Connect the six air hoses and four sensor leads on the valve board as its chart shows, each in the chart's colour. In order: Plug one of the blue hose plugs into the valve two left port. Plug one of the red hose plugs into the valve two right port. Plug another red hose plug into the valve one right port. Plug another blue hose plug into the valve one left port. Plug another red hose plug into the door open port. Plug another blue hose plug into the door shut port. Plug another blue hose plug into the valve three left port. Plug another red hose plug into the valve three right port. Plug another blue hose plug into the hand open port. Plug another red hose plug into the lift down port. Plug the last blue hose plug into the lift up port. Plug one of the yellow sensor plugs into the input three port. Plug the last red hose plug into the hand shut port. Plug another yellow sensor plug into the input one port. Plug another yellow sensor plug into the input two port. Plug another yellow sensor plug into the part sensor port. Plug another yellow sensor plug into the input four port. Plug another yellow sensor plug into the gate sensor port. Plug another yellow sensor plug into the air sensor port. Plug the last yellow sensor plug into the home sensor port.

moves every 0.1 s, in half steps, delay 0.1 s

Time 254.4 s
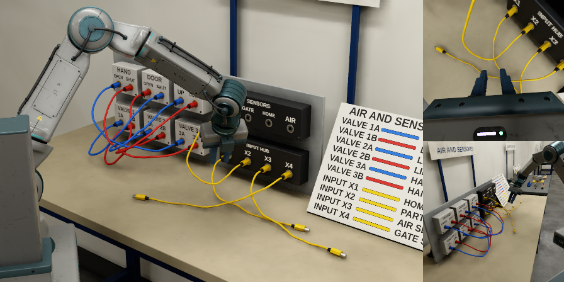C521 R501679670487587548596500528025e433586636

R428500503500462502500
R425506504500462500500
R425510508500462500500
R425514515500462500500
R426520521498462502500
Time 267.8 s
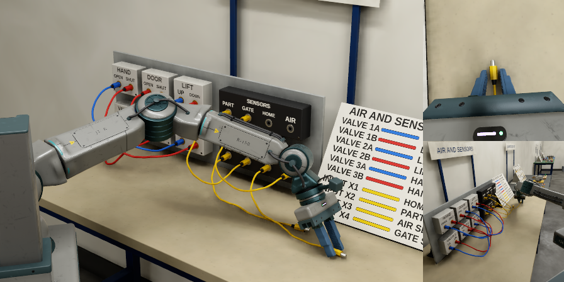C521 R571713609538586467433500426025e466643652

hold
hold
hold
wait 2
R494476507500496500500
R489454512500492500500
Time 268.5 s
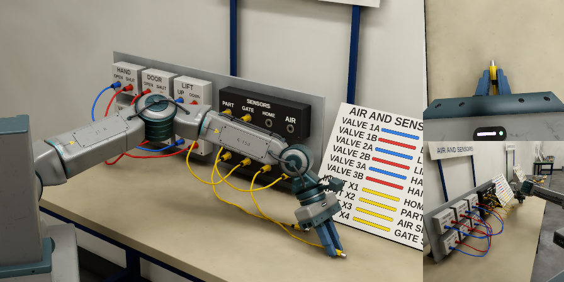C521 R571713608538586467433500426014e466643652

R486448515500482500500
R488458516498474502500
R488462516498470502500e477450501
R486462519500470500500e476446499
R482462525500468500500e475440495
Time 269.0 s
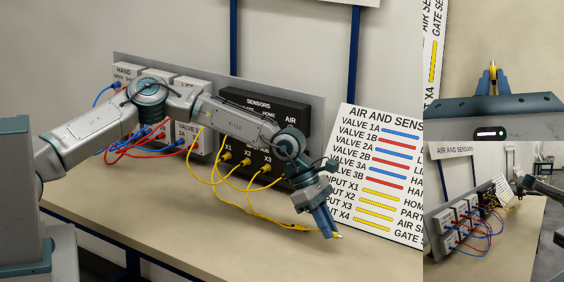C521 R568702612543586473447500415014e461631653

R481462531500466500500e472436490
R478462534500464500500e470436485
R476462538500462502500e469436483
R473464541500462502500e469440481
R472466545500462500500e470442479
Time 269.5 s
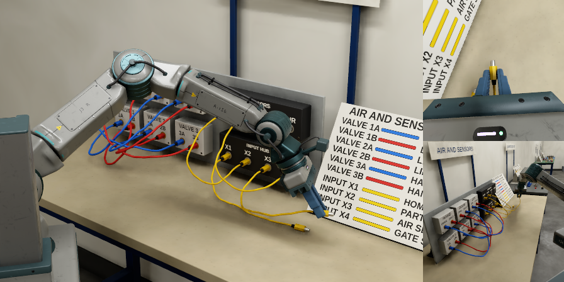C521 R563692621549586488477500403014e454614650

R471468547500462500500e468446477
R469466549500462500500e471448475
R467466548500462502500e471454475
R467464550500462502500e471456475
R466464552502462502500e472460476
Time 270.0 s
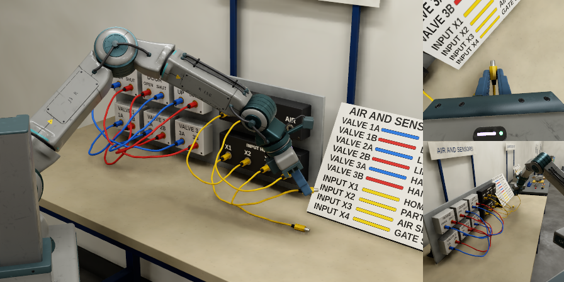C521 R555683633550586506512500401014e445600645

R466462554502462500500
R464462556500462500500
R461460559500462500500
R458458561500462500500
R457456565500462502500
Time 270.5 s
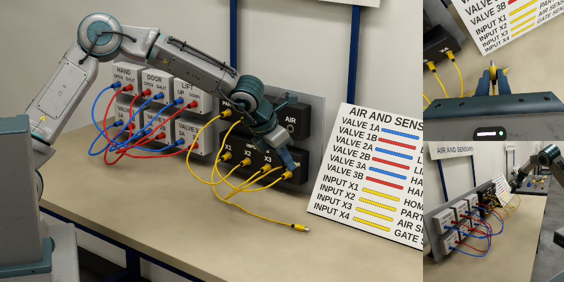C521 R545673648545586523546500411014e437590639

R462458572500462502500
R473462580500464500500
R491476580500468500500
R509492573500474500500
R522506560500484500500
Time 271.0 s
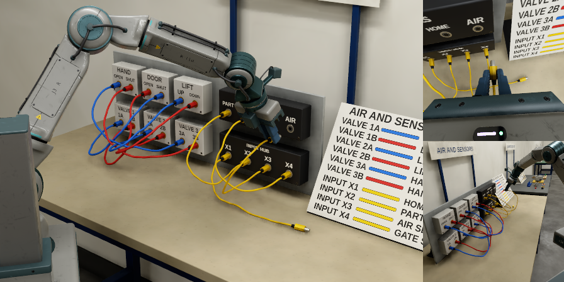C521 R537663667535587536572500431014e433587637

R525510546502494500500
R515508526
R507504508
hold
hold
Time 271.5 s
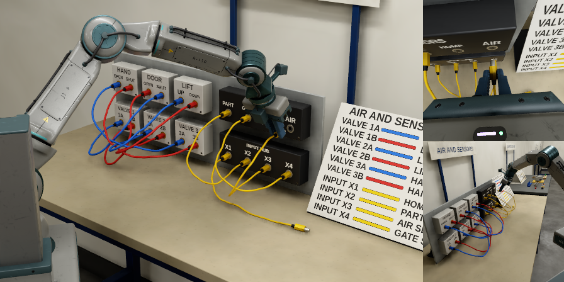C521 R542665677532587539577500436014e439593641

hold
hold
hold
R500498498
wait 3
R505502507
R511502515
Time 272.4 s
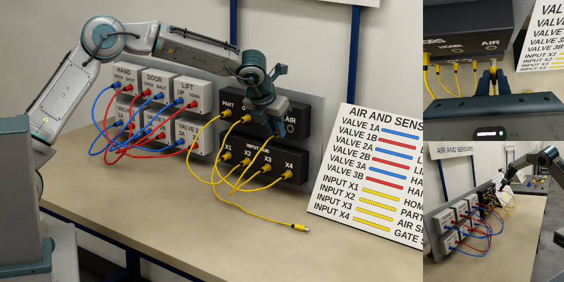C521 R542665677532586539577500436014e439592641

R516502520e511520517
R516500520
R514498519
R513500517
R513500517
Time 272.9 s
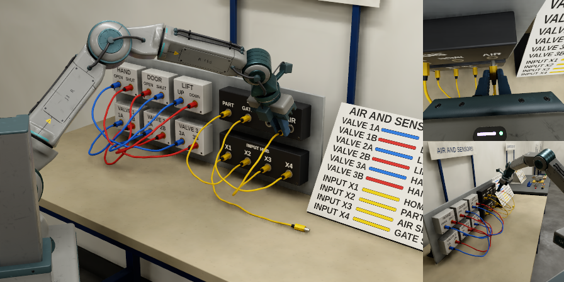C521 R546665681532587539577500436014e442597644

R513500517
R516500520
R516500520
R516500520
R510500512
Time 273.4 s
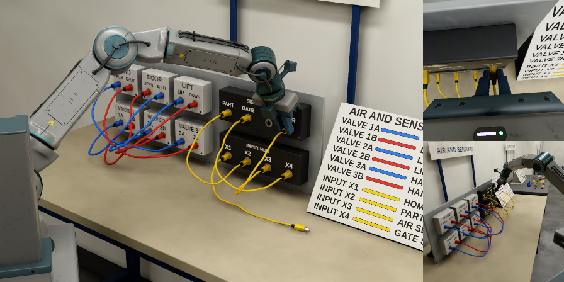C521 R548665684531587538577501436014e445601645

R506500510
R503500505
R500500500
R498498498
R497498497500500498500
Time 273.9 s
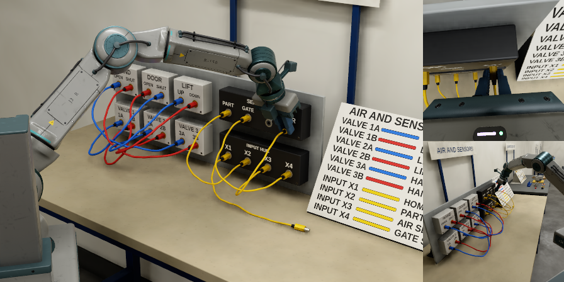C521 R548665684532587538577500436014e444600645

hold
R497498497
hold
R498498500500500500500
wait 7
R500500500500500500520
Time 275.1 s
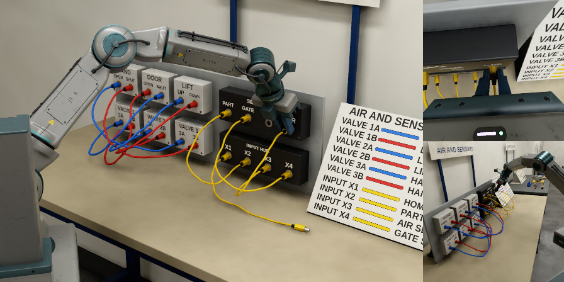C521 R548665684533586539577500436014e444599645

hold
hold
hold
hold
R490486488
R478466471
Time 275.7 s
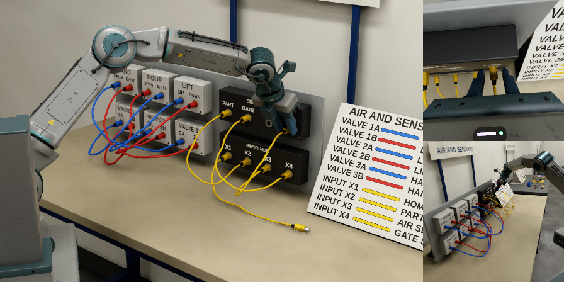C521 R548665684533586538577500436034e444599645

R474456449500506500500
R482464433500518500500
R500486422500530502500
R514508417500538502500
R521532421500540500500
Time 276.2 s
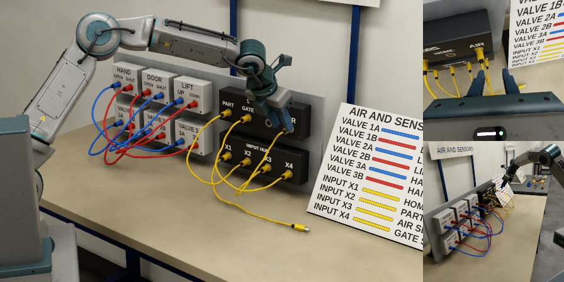C521 R545658668538586533566500425034e437591640

R521552431500540500500
R518566443500540500500
R514576454500540500500e511528535
R510582463500540500500
R509584469500540500500
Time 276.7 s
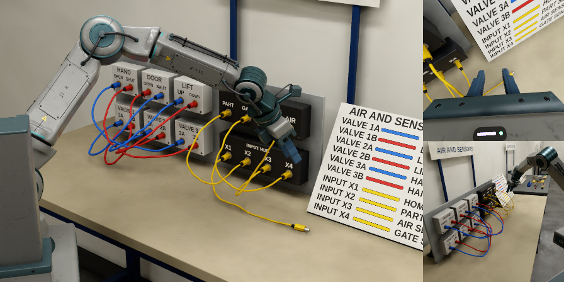C521 R549674652547587518534501406034e438594643

R509584467500540500500
R509582467498540500500
R509576467498536500500
R509568467500534498500
R507554469500528498500
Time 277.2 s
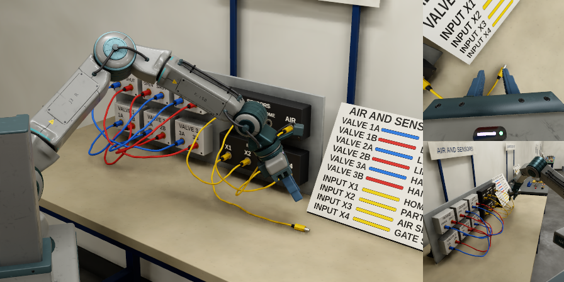C521 R552695644550587500499500400034e443606654

R505540477500522500500
R503524484500512500500
hold
R498502498
hold
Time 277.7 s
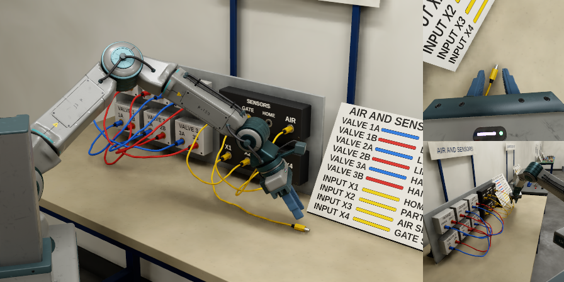C521 R553703639550586493486500401034e446613657

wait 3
R500500502
hold
hold
R500502500500502500500
R502518502500506500500
R501536504500508500500
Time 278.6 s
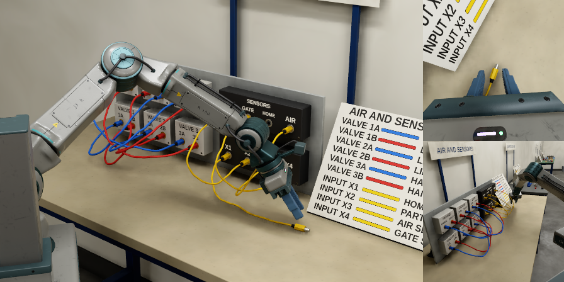C521 R553703639550586493485500401034e446613658

R501540504500508502500
R500534500
R500526500500502500500
R500522500e503516507
R500512500e501512506
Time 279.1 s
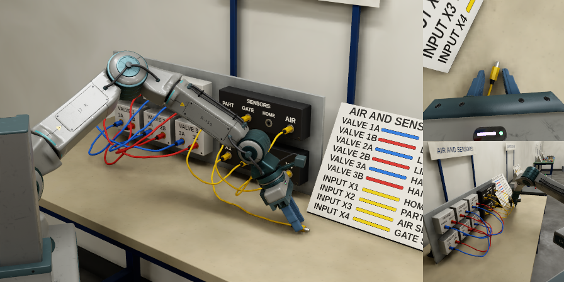C521 R553712640549587490480500402034e448619660

Re500504502
R500500500
R500500500500500500466
hold
hold
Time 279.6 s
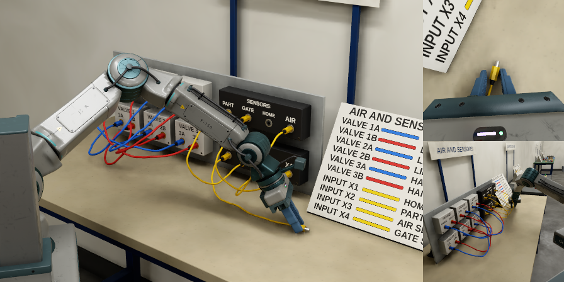C521 R553713640549587490480500402014e449621661

hold
hold
hold
R485474495500496500500
R469446491500492500500
R452426488500482500500
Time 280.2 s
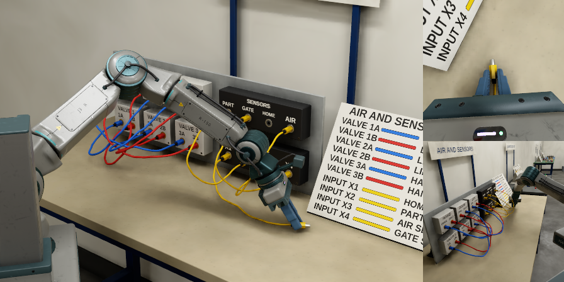C521 R551710639549587491482500402014e448619660

R441428487500474500500
R426430490500468502500
R415430494500464502500
R411428503500462502500
R415426514500464500500
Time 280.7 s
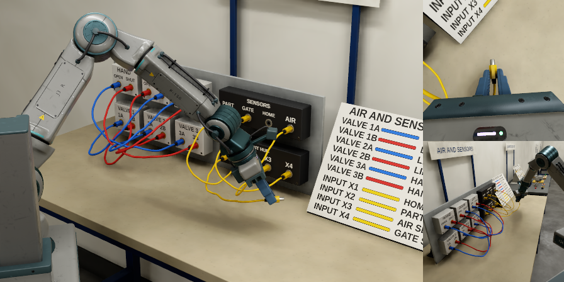C521 R533691637550586505509500400014e434593646

R425424535500464500500
R438422552500462502500
R454422570500462502500e440468475
R468426583500462502500
R487440597498462500500
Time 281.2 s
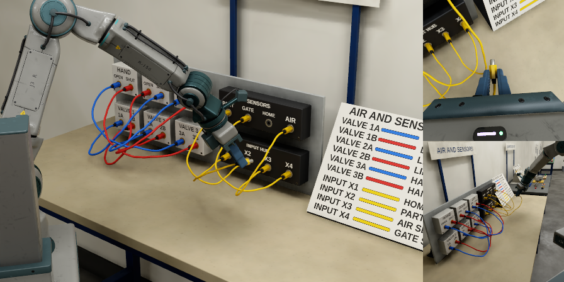C521 R516671650546586521542500409014e415577631

R506456604500462500500
R526476608500462500500
R537492604500464500500
R542504589500468500500
R541508574502474500500
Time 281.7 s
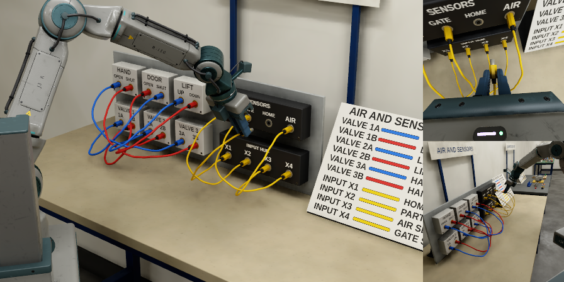C521 R521663676536587534570499428014e418580637

R539510557502484500500
R532510544
R519506525
R507502508
hold
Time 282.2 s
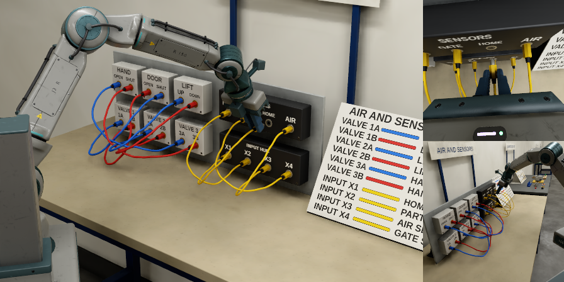C521 R529665688532587538576500436014e428588644

hold
hold
R505500507
R509502514
R514504519
R515502517
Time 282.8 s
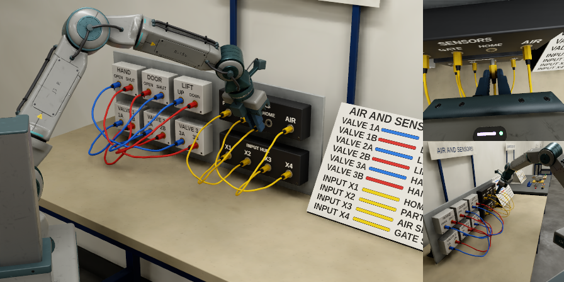C521 R530665689532587538576500435014e429589645

R515498517
R515500517
R515500517
R515500517
R516500520
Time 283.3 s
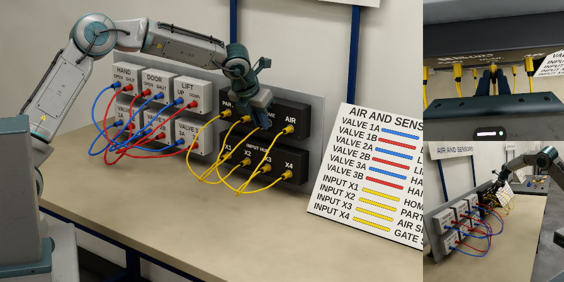C521 R533665693532587538576500435014e433593648

R518500522
R516500520
Re500508510
R510502512
R505502507
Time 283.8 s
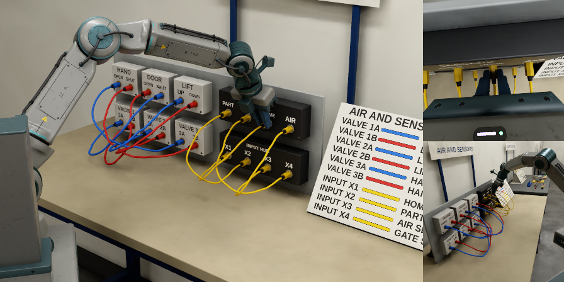C521 R534665695530588537577500436014e435596650

R503502503
R500500500
hold
hold
R498500500
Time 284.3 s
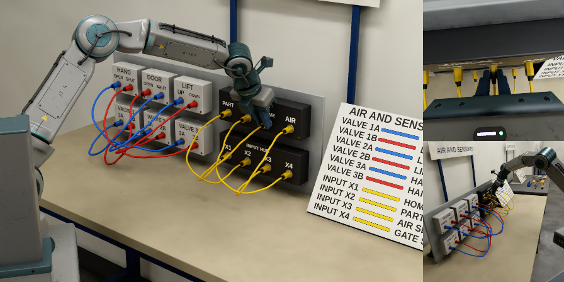C521 R534665695532587538576500435014e433594649

R498500498
hold
hold
R498500498500500500511
hold
hold
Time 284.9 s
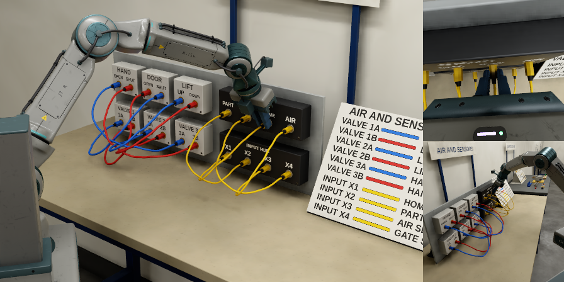C521 R534665695532587538576500435014e433594649

hold
R491490492
R480472479
R462456465
R446454458
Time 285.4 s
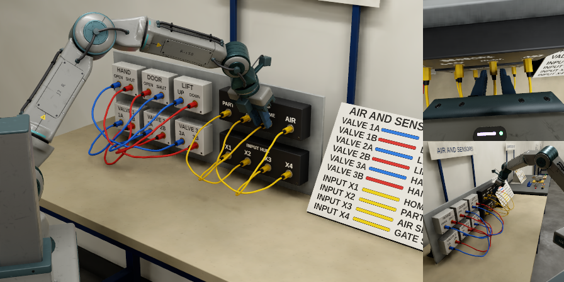C521 R532663693532587538576500435025e431591647

R430458456500500500540
R415462459500500500540
R404468461500500502540
R402472461500500502540
R402476462500500500540
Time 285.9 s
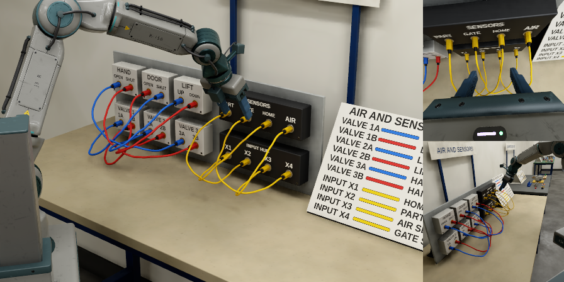C521 R513652682533586538576500435065e413577634

R400474462500500500516
R399474464
R402476462
R402476462
R401474464500500502500
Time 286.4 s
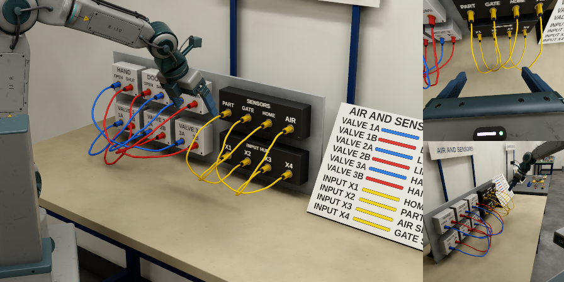C521 R487646672533586539576500435110e398568604

R415476469
R436482476
R462490486
R483496494
hold
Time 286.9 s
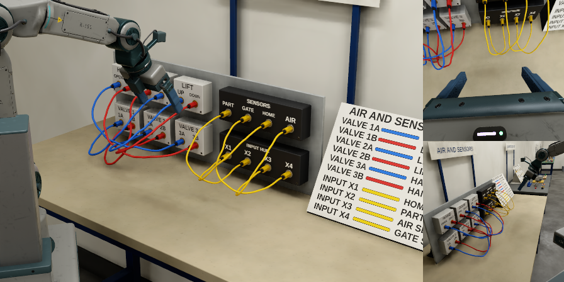C521 R468641665533586538576500435110e392569578

hold
hold
hold
hold
hold
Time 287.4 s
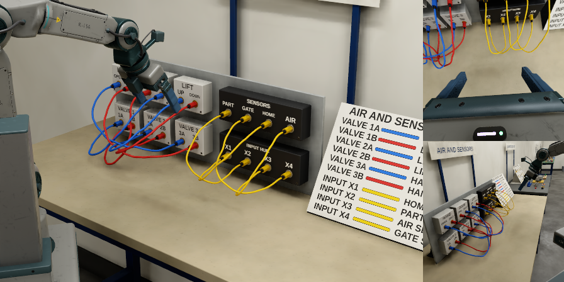C521 R467641665533587538576500435110e392570577

hold
hold
hold
hold
hold
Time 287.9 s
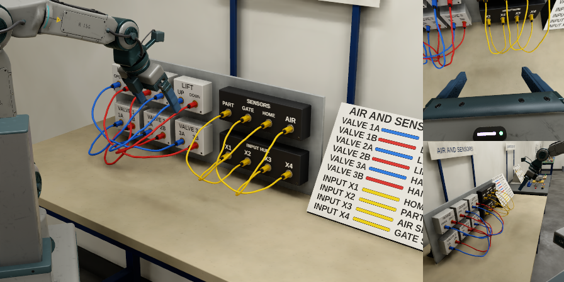C521 R467641665532587538576500435110e392570577

done
